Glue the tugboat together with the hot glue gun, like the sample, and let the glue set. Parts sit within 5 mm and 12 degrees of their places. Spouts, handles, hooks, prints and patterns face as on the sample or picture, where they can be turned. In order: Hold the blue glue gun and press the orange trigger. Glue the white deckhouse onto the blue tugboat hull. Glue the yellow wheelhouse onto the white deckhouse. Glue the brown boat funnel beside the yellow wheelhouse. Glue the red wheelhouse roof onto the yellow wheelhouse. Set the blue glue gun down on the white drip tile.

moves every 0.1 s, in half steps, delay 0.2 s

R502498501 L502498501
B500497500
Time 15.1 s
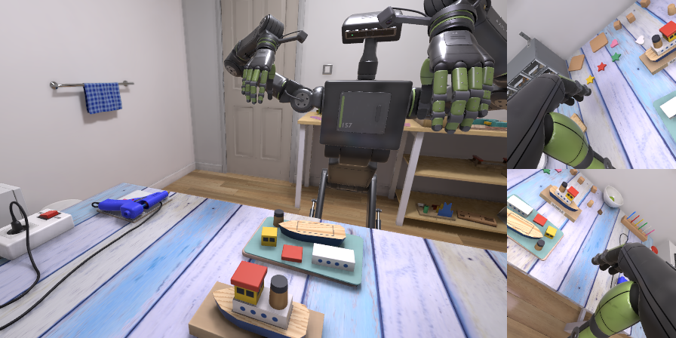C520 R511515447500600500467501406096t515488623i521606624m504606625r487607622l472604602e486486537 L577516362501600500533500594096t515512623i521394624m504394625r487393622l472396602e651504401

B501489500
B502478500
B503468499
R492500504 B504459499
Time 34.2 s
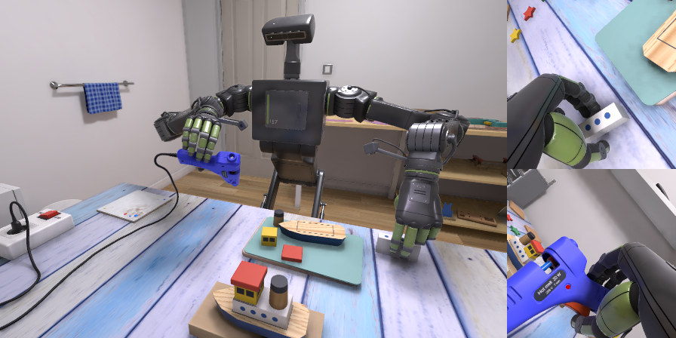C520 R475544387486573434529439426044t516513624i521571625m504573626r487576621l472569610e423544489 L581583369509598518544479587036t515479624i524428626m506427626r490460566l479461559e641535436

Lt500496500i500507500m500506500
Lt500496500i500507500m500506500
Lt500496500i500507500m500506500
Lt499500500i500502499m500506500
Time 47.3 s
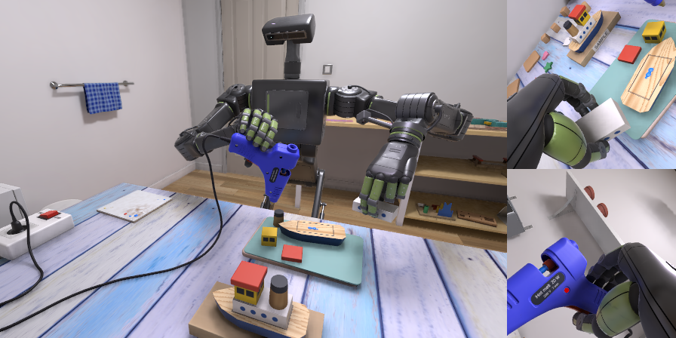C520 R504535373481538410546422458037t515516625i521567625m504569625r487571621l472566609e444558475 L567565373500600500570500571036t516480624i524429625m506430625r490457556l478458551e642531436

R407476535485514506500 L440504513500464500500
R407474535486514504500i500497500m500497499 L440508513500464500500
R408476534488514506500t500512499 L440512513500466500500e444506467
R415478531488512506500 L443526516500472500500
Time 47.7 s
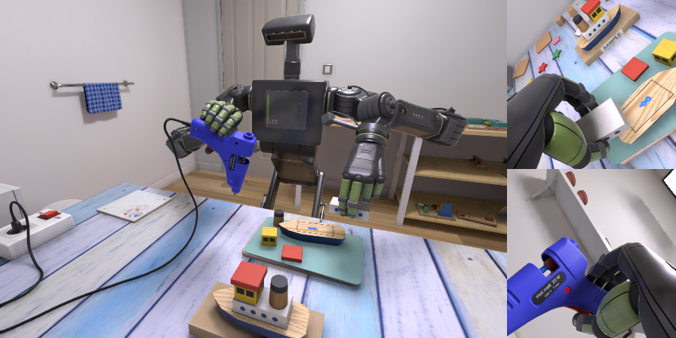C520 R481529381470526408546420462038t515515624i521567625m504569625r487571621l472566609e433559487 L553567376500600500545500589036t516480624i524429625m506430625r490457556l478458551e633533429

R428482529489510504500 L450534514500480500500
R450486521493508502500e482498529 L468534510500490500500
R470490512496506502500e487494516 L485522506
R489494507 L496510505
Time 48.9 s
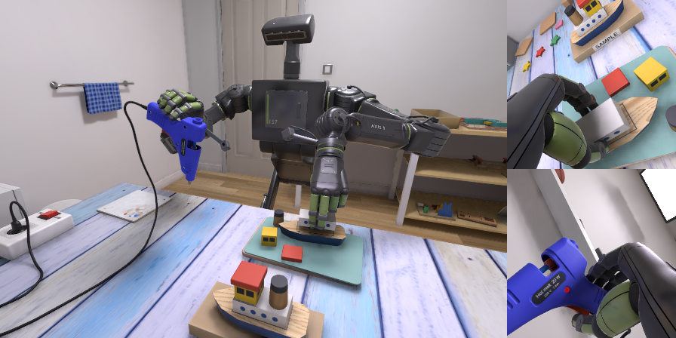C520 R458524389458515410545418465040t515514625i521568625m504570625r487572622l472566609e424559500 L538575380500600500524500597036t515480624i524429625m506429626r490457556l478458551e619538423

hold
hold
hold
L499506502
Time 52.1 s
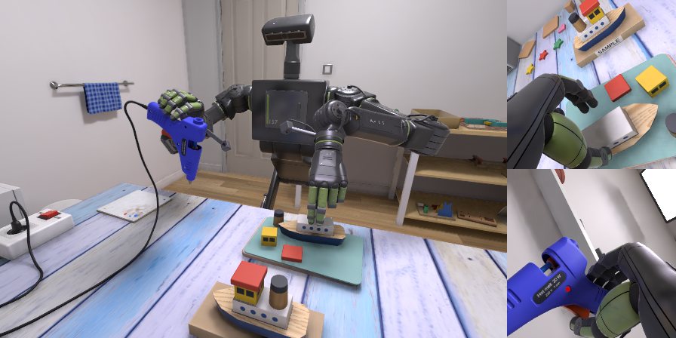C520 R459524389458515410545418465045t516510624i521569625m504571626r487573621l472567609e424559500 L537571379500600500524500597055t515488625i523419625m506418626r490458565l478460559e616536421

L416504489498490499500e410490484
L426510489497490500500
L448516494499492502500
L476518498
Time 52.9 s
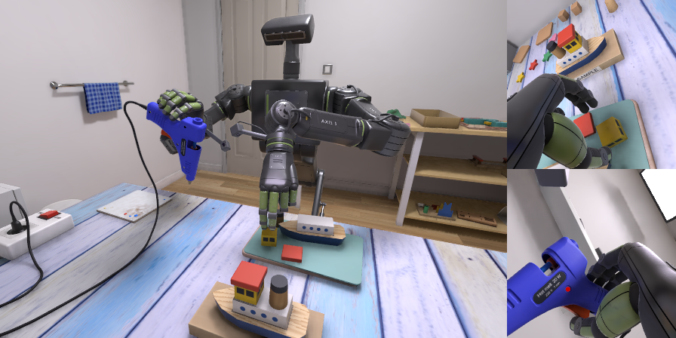C520 R458524389458515410545418465045t516510624i521569625m504571626r487573621l472567609e424559500 L511572375500600500513500599055t515488625i524419625m506418626r490459566l479461560e589536416

L500510503
L500524503
L502536501
L503540500
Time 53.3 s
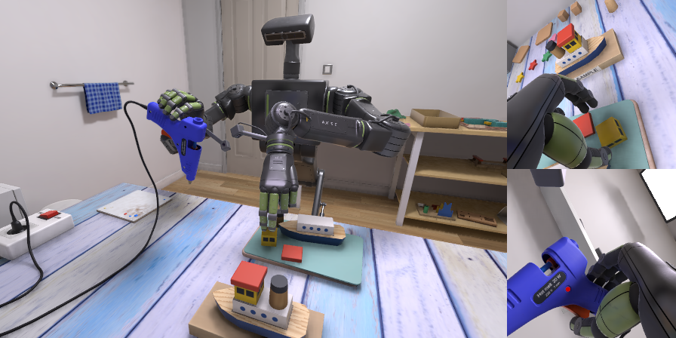C520 R458524389458515410545418465045t516510624i521569625m504571626r487573621l472567609e424559500 L511573375500600500513500599055t515488625i524419625m506418626r490459566l479461560e589536416

L503536503
L503524503
L502512501
hold
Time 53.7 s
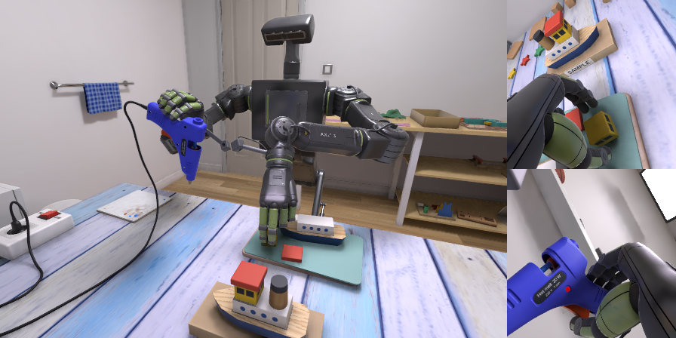C520 R458524389458515410545418465045t516510624i521569625m504571626r487573621l472567609e424559500 L511581376500600500513500599055t515488625i524419625m506418626r490459566l479461560e590541417

hold
L500496503
Lt500495500i500505500m500505500
hold
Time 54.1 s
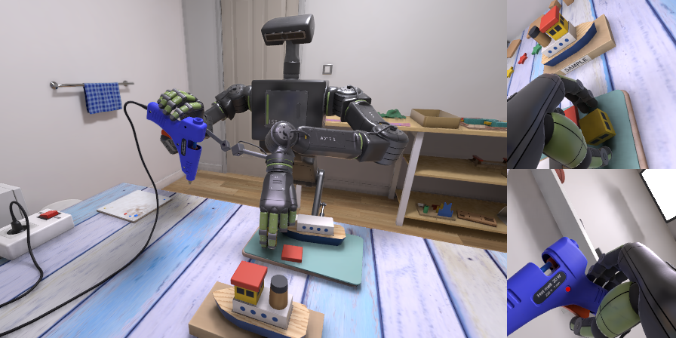C520 R458524389458515410545418465045t516510624i521569625m504571626r487573621l472567609e424559500 L511583375500600500513500599055t515488625i524419625m506418626r490459566l479461560e590542418

Lt500495500i500505500m500506500
Lt500496500i500505500m500506500
Lt500496500i500505500m500506500
Lt500496500i500504500m500506500
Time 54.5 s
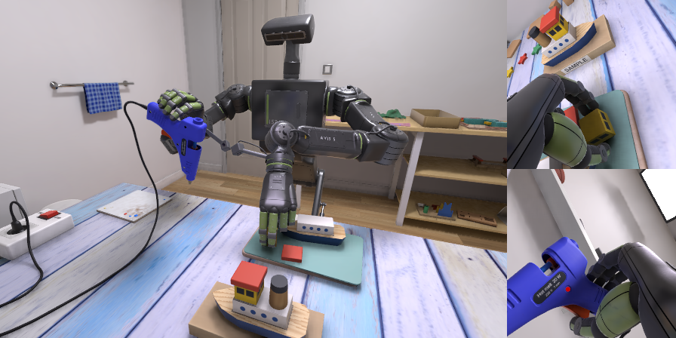C520 R458524389458515410545418465045t516510624i521569625m504571626r487573621l472567609e424559500 L511583376500600500513500599044t515483625i523424625m506424626r490459566l479461560e590542418

Lt500496500i500504500m500506500
Lt500495500i500504500m500506500
Lt500495500i500504500m500506500
Lt500500499i500504500m500501499
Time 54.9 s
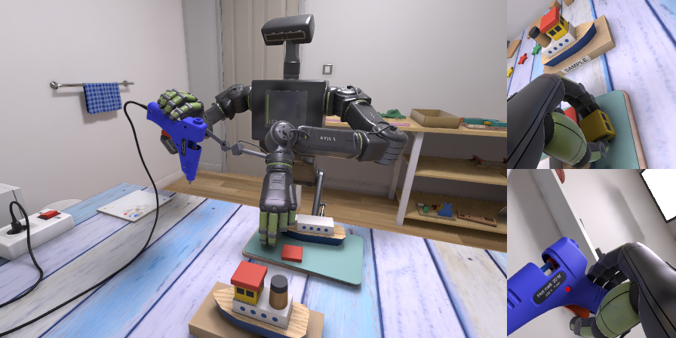C520 R458524389458515410545418465045t516510624i521569625m504571626r487573621l472567609e424559500 L511583376500600500513500599034t515479625i523429625m506431626r490459566l479461560e590542418

Lt500497499i500501500m500503499
Lt500491498i500501499m500504498r500500499l500500499
Lt501486498i500503499m500506498r500500497l500500497
Lt501486498i499504499m500507498
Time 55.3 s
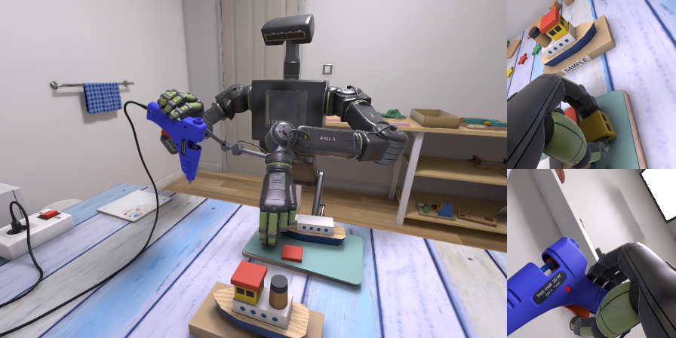C520 R458524389458515410545418465045t516510624i521569625m504571626r487573621l472567609e424559500 L511583376500600500513500599032t515479624i524432625m506433626r490459566l479461560e590542418

L502496501i499505499r500500497l501500497
L502484501r500500497l501499498
L502468501t500488497m499508497l501499498
L502446501r500500497l500500498
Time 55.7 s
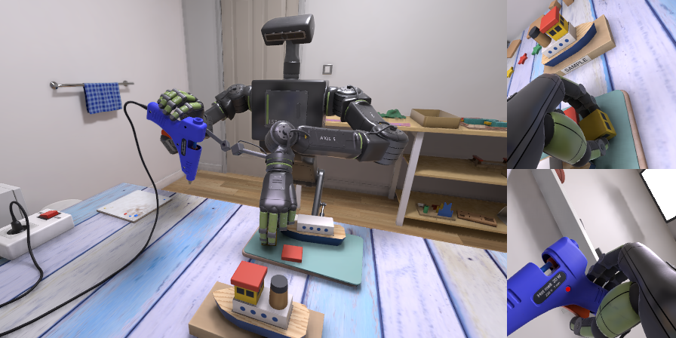C520 R458524389458515410545418465045t516510624i521569625m504571626r487573621l472567609e424559500 L511583376500600500513500599030t516477625i523432625m507433626r490460562l479461556e590542418

R504496501 L503426503e496462492
R514498499500498500500 L512414502500504500500r500499497l500500498e509454492
R526500493503496500500 L527416501500510500500
R551504485507492498500 L555440499500522500500
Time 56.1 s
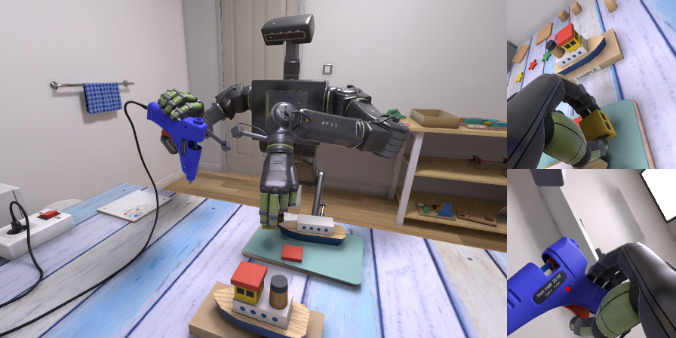C520 R459524389459515410545418465045t516510624i521569625m504571626r487573621l472567609e424559500 L511570376500600500513500599030t516477624i523432625m506433626r490460559l479460554e589536416

R573506477509490495500 L581466496500532500500r499499498l500499498
R591508471512488494500 L592484495500536500500
R598510469515486494500e536486439 L588492497500536500500
R598510469515486494500e539484439 L588494497500538500500
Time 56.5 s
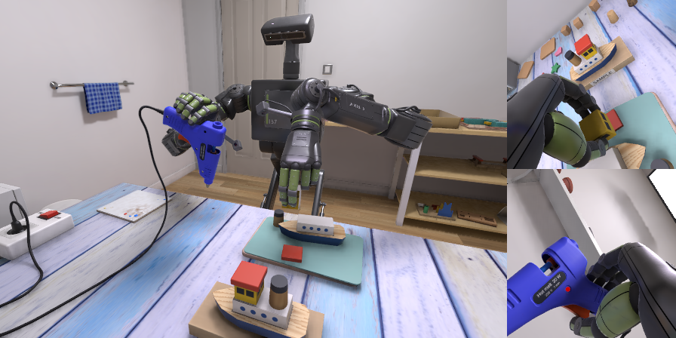C520 R471526385465521409545419463045t516510624i521569625m504571626r487573621l472567609e428559493 L524559375500600500531500595030t516477624i523432625m506433626r490458557l479459552e602531417

R595510469513486493500e545486441 L588492497500538500500
R595512469513484493500 L588492497500538500500
R595510469515484494500 L587492498500536500500
R595510469515486494500 L587492498500536500500e564492539
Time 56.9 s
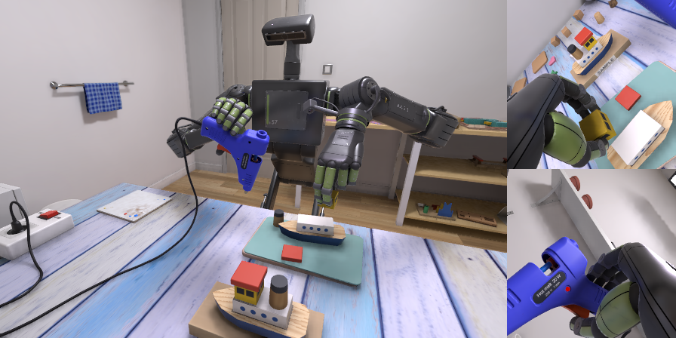C520 R493529377476533409546421459045t516510624i521569625m504571626r487573621l472567609e437557480 L544558373500600500556500583030t516477624i523432625m506433626r490458556l478459551e622532423

R595512469513486493500 L587492498500538500500e557490538
R588514471512486494500 L585492497498536499500e548492536
R577522475511488496500 L578494496498534499500e537496530
R551532485507492495500 L557494500500526500500
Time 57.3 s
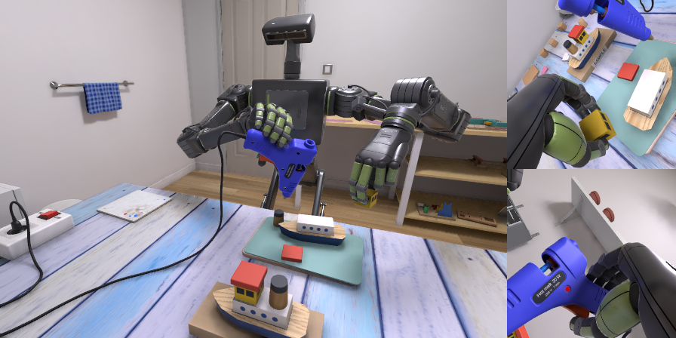C520 R514533369487544411547424456045t516510624i521569625m504571626r487573621l472567609e449553469 L563557372500600500577500564030t516477624i523432625m506433626r490458556l478459551e637530432

R525544495 L536494501500516500500
R506538499501498498500t499515499i499495499r501498500 L514496501
R499528502 L503498503501502498500
R497514503
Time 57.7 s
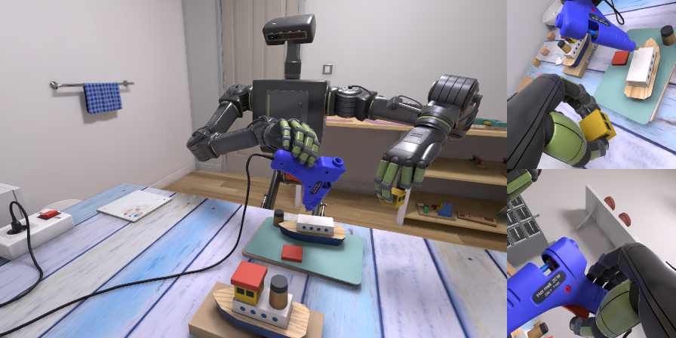C520 R524541366492548413547425455045t516510624i521569625m504571626r487573621l472567609e458555466 L574556371499600500586501551030t516477624i523432625m506433626r490458556l478459551e643529436

hold
hold
Lt499488498m500507498r500499500l500499500
hold
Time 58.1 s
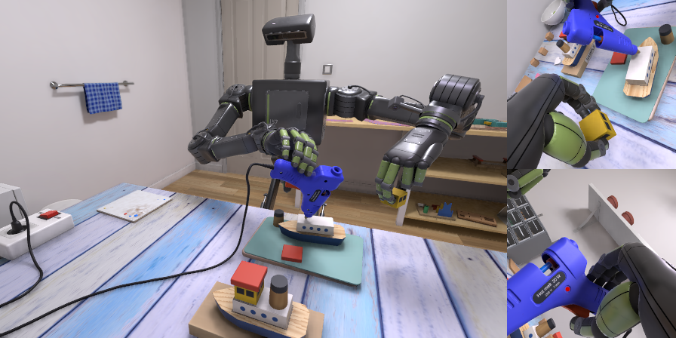C520 R524544366493548413548425455045t516510625i520569625m504571626r488573622l472567609e459558467 L574557372500600500586500550030t516477624i523432625m506433626r490458556l478459551e643529436

R497494503 L496498502
R496494505
L497498503
hold
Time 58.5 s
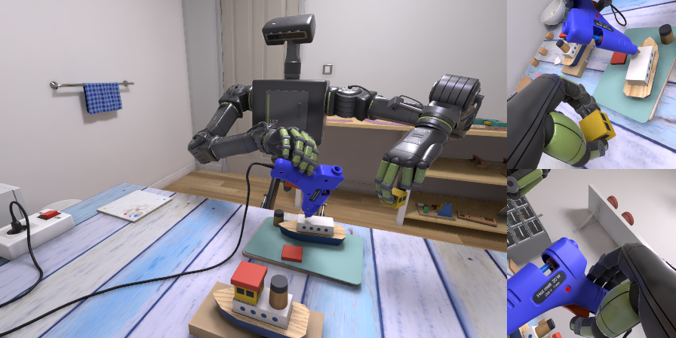C520 R524544366493548413548425455045t516510625i520569625m504571626r488573622l472567609e459558467 L574557371500600500586500550030t515477625i523432625m506433626r490457556l478458551e643529436

hold
hold
Rt500524496i500490497m501493497r500497500
R500496503t502538491i500483495m501489496r500495499
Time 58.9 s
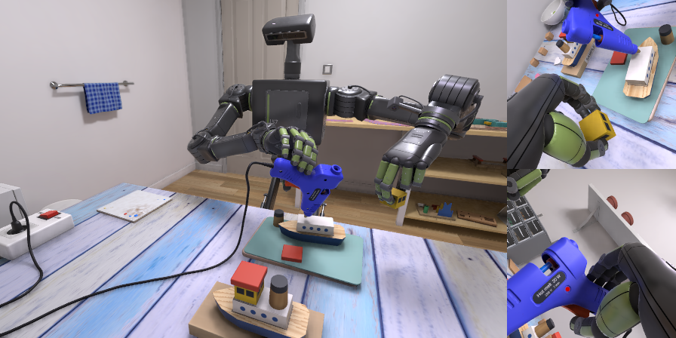C520 R524544366493548413548425455045t516510625i520569625m504571626r488573622l472567609e459558467 L574557372500600500586500550030t515477625i523432625m506433626r490457556l478458551e643529436

Rt503543488i500481494m501488496r500494499
Rt502543488i499479494m500486496r500494499l500498500
Ri499479493m500486496r500494499
Rt501536490i500480494r500494499
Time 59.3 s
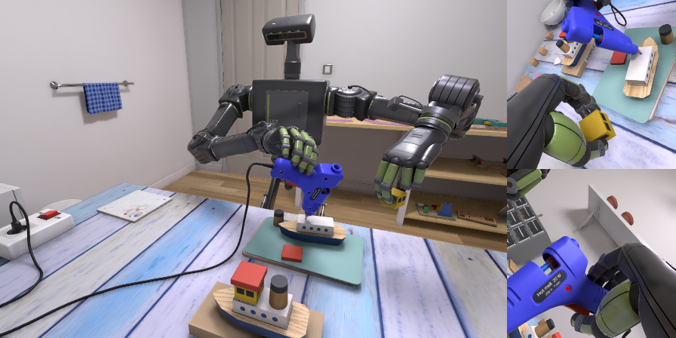C520 R524544366493548413548425455039t517515624i521567625m504570625r488572622l472567609e459558467 L574557372500600500586500550030t515477625i523432625m506433626r490457556l478458551e643529436

Rt500527493i500485495m501491497
hold
Ri499487496
hold
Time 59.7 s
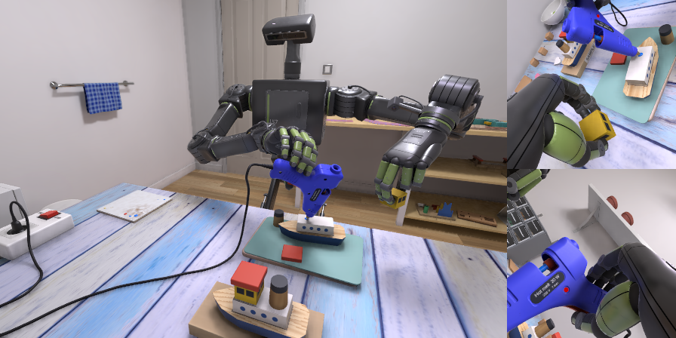C520 R524544366493548413548425455035t517516624i521565625m504567625r487569621l472565609e459558467 L574557372500600500586500550030t515477625i523432625m506433626r490457556l478458551e643529436

R499494504t500525495i500489497m500493498
R500484503t499520496i500492497m500494498r500498500 Lt501488497
R497472503t499516497i500493498m500495499 L497496503
R485454509497502500500t498514498i500494498m500496499e485470490 L489496504498494499500
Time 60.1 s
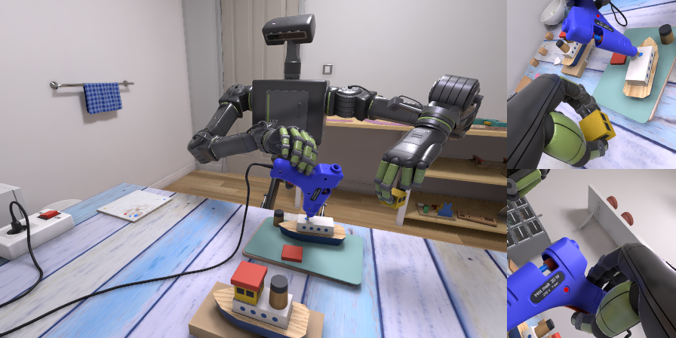C520 R524543366493548413548425455036t517516624i521566625m504567625r487569621l472565609e459558467 L574557372500600500586500550030t515477625i523432625m506433626r490457556l478458551e643529436

R467442515496506502500t498513498i500494499 L477498507498488499500
R441452525492508504500t498512498i500495499m500497499r500498500 L460500511500478500500
R419470532489510504500i500496499 L447502514500470500500
R407482535486514504500t499513499 L442504515500468500500
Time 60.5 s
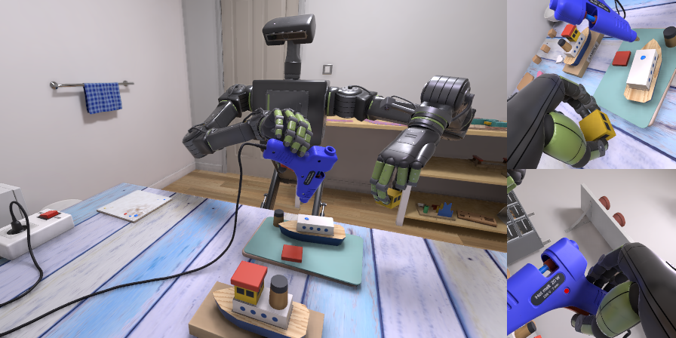C520 R520534368490546412547424455038t516514624i521566625m504568625r487570622l472565609e455552466 L571557372500600500583500556030t515477624i523432625m506433626r490457556l478458551e642530436

R405482534485514506500t500511499i500497499e446514544 L442504515500466500500
R410484535485514506500t500512499i500496499e448508545 L443504513500464500500
R410482535486514504500t500511499i500497499m500497499 L442504515500464500500
R410484535488514506500 L442504515500466500500
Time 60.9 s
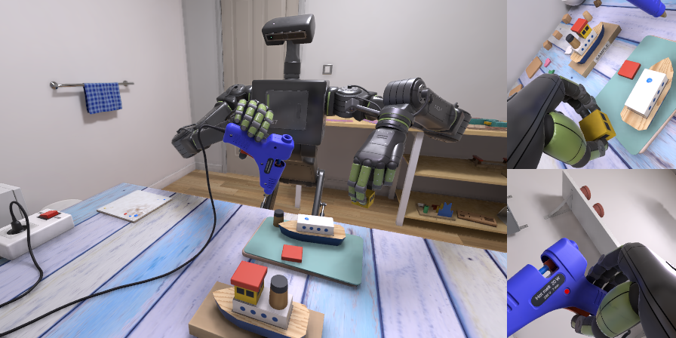C520 R499530375479536409546422459039t516513624i521566625m504568625r487570622l472565609e443555474 L558558375500600500566500575030t515477624i523432625m506433626r490457556l478458551e638530432

R407484535487514507500 L442504515500466500500
R407484535486514504500 L441506516500464500500
R411484533486514504500e459504554 L439510515500466500500
R418486531488512506500e465500549 L442524515500472500500e441508475
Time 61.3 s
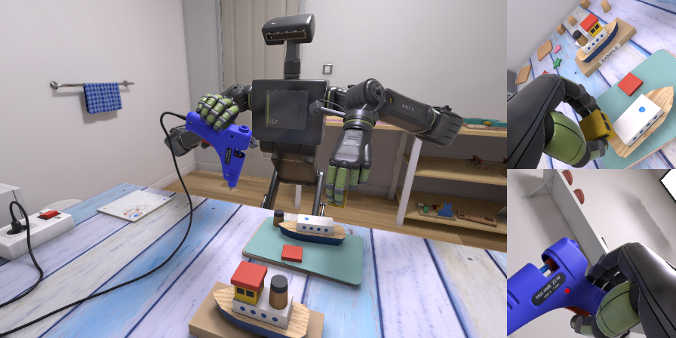C520 R479526382468526409546420462040t516512624i521566625m504568625r487570622l472565609e433557486 L546560377500600500545500590030t515477624i523432625m506433626r490457556l478458551e628531426

R427486526489510504500e473504545 L449536515500478500500
R450490521493508502500 L466532511500488500500
R470492514496506502500 L484524507
R487494507 L496514505
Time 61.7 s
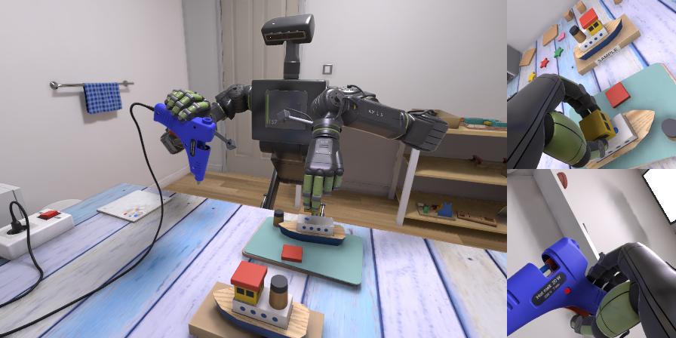C520 R461523388460517410545418465040t516512624i521566625m504568625r487570622l472565609e425558497 L534566381501600500526500596030t515477624i523432625m506433626r490457556l478458551e615534420

Rt500513499 L500504503
Rt500514498i500496499
Rt500515498
hold
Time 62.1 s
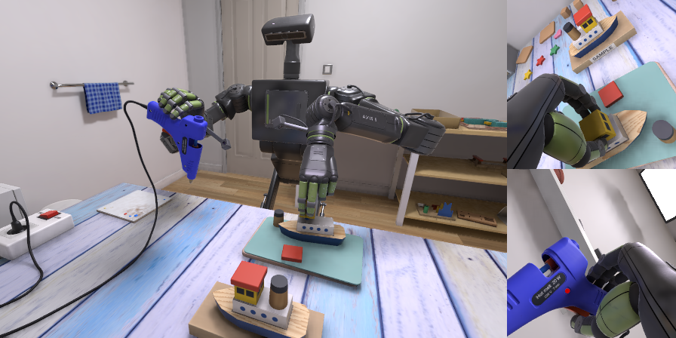C520 R459523389459515410545418465040t516512625i521566625m504568625r487570622l472565609e424558500 L533569381500600500526500597030t515477624i523432625m506433626r490457556l478458551e613535420

Ri500495499 Lt502488498m500508497
R503498503
R504498501 L503496500
hold
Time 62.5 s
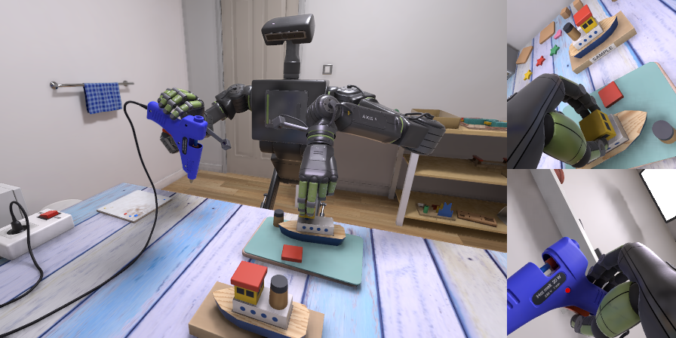C520 R459523389458515410545418465040t516513624i521566625m504568625r487570622l472565609e424558500 L533569381500600500526500597030t516477624i523432625m506433626r490457556l478458551e613535420

L502498501
hold
hold
L500504503
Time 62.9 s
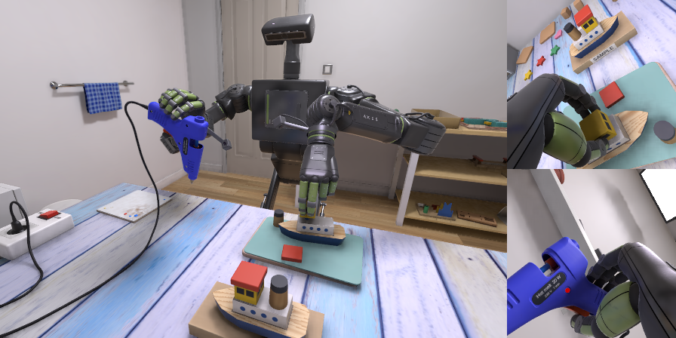C520 R459523389458515410545418465040t516513624i521566625m504568625r487570622l472565609e424559499 L533568381500600500526500597030t516477625i523432625m506433626r490457556l478458551e613535420

L500510503500502500500t500489498m500507498
Rt499513498i500496499 L499512502500504500500
L499512502
L499510502t499489498m499506498
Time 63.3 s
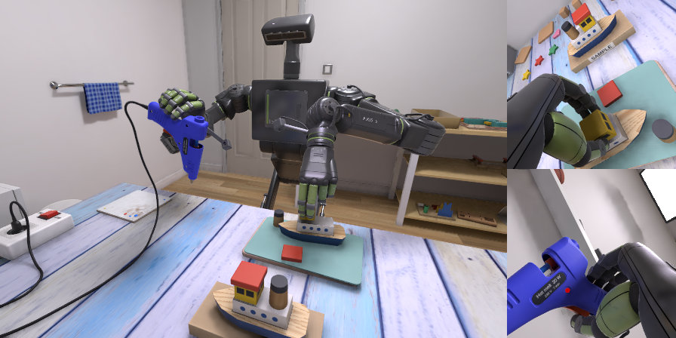C520 R459523389458515410545418465040t516513624i521566625m504568625r487570622l472565609e424559499 L533570381501600500527499596030t516477625i523432625m507433626r490457556l478458551e614536420

L500508503
Li500504499
L502504501500500500500t500489498m500506498
hold
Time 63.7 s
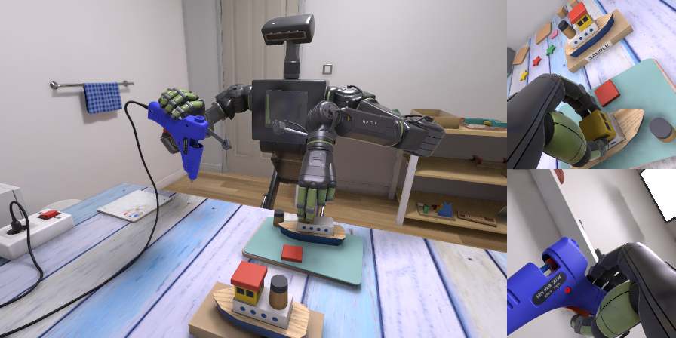C520 R459523389458515410545418465040t516513624i521566625m504568625r487570622l472565609e424559499 L532572381500600500528500596030t515478625i523432625m506434626r490457556l478458551e614537421

hold
hold
hold
hold
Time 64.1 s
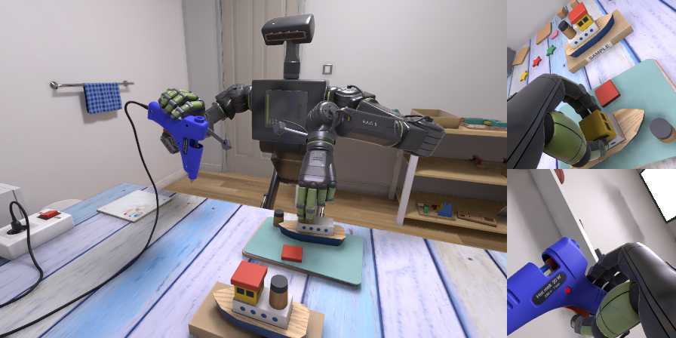C520 R459523389458515410545418465040t516513624i521566625m504568625r487570622l472565609e424559499 L532572381500600500528500596030t515478625i524432625m506434626r490457556l478458551e614537421

Rt500506500i500498500m500499500r500498500 Lt500494499i500502500m500503499
Rt500501500i500499500m500499500r500499500 Lt501500500i500501500m500501500
Rt500499500i500501500m500501500r500501500l500501500 Lt500502500i500498500m500498500
L502504504t500504500i500496500m500496500
Lt500507500i500491500m500489500r500501502l500501501
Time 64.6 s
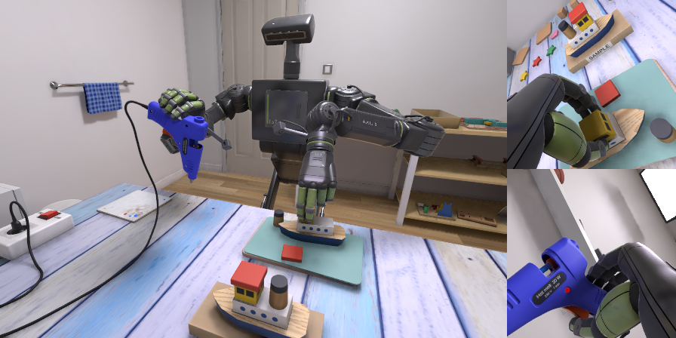C520 R459523389458515410545418465046t517508624i521567625m504569626r487571622l472565609e424559499 L532572381500600500528500596031t516479625i524432625m506433626r490457556l478458551e614537421

Rt499509500i500499500m500497499r501498499l500501500 Lt500505500r500501504l501502505
Rt499513500i500496500m500496499r501497499l500499500 Lt500502500m500494500l500501503
R500498503t499518499i500494499m500495499 Lr500501506l501502503
Rt499517499 L500490500r500501505l501502503
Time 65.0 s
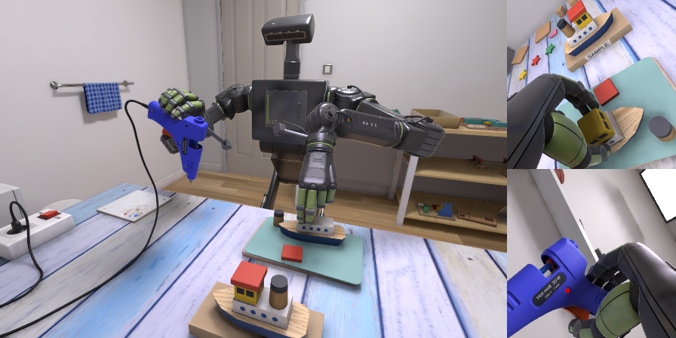C520 R459523389458515410545418465047t517507624i521568625m504570626r488572622l472566609e424559499 L532573381500600500528500596047t515485625i524423625m506423626r490458559l478460554e614538421

Rt499515499 L500478500r500501505
Rt499513499i500497499 L499458504500502500500r500500502
Rt499511499 L497438507500506500500r500500501l500500501
Rm500497499r500498500 L489440514500516500500r500500501l500500501
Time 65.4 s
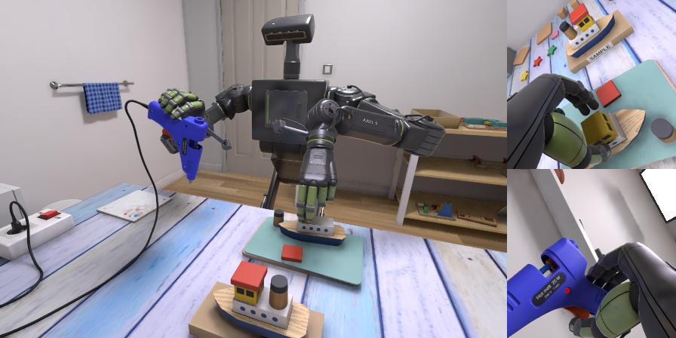C520 R459523389458515410545418465044t516509624i521567625m504569626r488572622l472566609e424559499 L532570381500600500528500596047t515484625i524423625m506422626r490460565l479462558e614537420

Rt499511500i500498500 L478462521500526500500
L474482525500534500500l500499501
L473496527500538500500e503494500
L473500527499538502500
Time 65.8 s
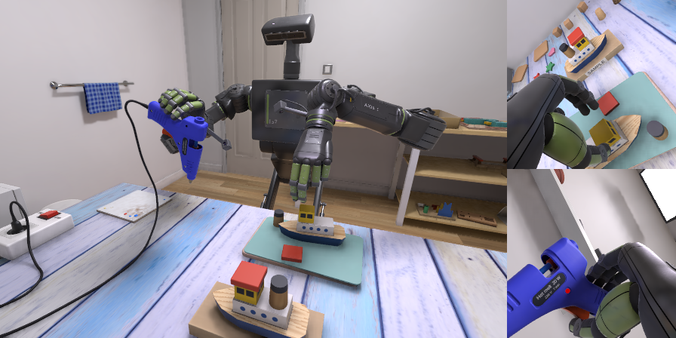C520 R459523389458515410545418465045t516508624i521567625m504569626r488572622l472565609e424559499 L530560383500600500539500592047t515484625i524423625m506422626r490460566l479462559e612532419

Rt500511499 L473500527499536502500
L473502527500536500500
Rt500510499 L471502526500536500500
L475500524500532500500
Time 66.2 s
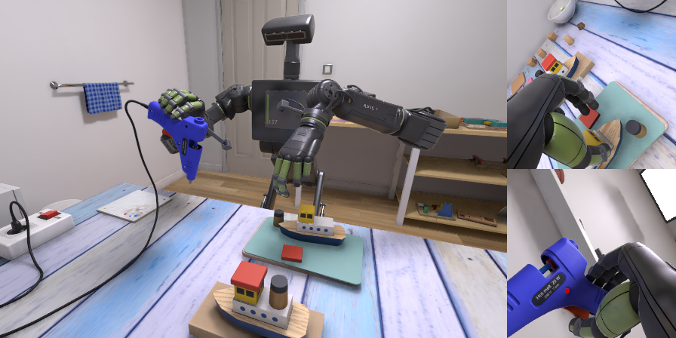C520 R459523389458515410545418465045t517508625i521567625m504569626r488572622l472565609e424559499 L523560389500600500565500576047t515484625i524423625m506422626r490460566l478461559e613532419

Rt499509500m500497499 L483500517500522500500
L491500511499512502500
hold
Rt499511499
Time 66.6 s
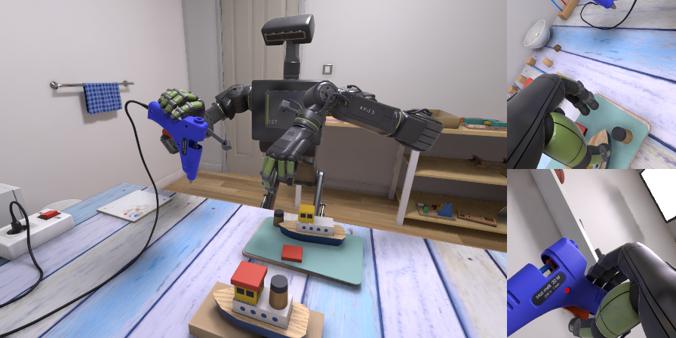C520 R459523389458515410545418465045t517508624i521567625m504569626r488572622l472565609e424559499 L518561394501600500580500561047t515484625i524423625m506422626r490460566l478461559e611533419

Rt499512499i500497499 L502496501502500501500
hold
hold
Rt500515499i499495499m500496499 L502508501498502499500
